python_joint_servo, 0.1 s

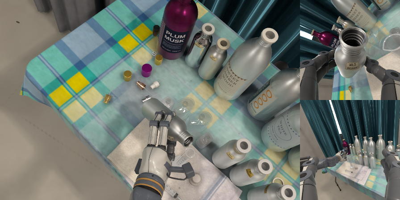R joints 57 92 39 86 -96 13, 490 -403 394, 78 63 -7, 60 -77 -21, 126, tips 0 -75 146, 12 74 147, -12 74 147. L joints -26 75 199 -75 -48 119, 798 5 155, 85 39 -35, -9 -55 -83, 48, tips 0 33 145, 12 -32 147, -12 -34 147. Torso joints 627. Camera 575 -61 830, 32 20 -93, 71 -70 10
right.servo_j([0.996, 1.604, 0.039, 1.504, -1.678, 0.232])
right.gripper.move(0.126)
right.move_thumb(0.000, -0.075, 0.146)
right.move_index(0.012, 0.074, 0.147)
right.move_middle(-0.012, 0.074, 0.147)
left.servo_j([-0.449, 1.316, 0.199, -1.317, -0.842, 2.085])
left.gripper.move(0.048)
left.move_thumb(0.000, 0.033, 0.145)
left.move_index(0.012, -0.032, 0.147)
left.move_middle(-0.012, -0.034, 0.147)
torso.move(0.627)

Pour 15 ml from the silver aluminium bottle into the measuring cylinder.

left.servo_j([-0.453, 1.311, 0.200, -1.340, -0.853, 2.084])
left.gripper.move(0.033)
left.move_thumb(0.000, 0.009, 0.137)
left.move_index(0.012, -0.012, 0.142)
left.move_middle(-0.012, -0.014, 0.142)
